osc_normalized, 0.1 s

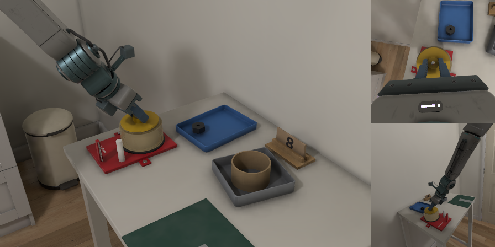R 559 88 946, 57 9 -82, 17 -99 0, 27. Base. Camera 159 -698 1457, 48 70 -53, 81 -58 -4

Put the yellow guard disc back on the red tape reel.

[0.001, 0.000, -0.011, 0.000, 0.000, 0.000, 0.68, 0.000, 0.000, 0.000]
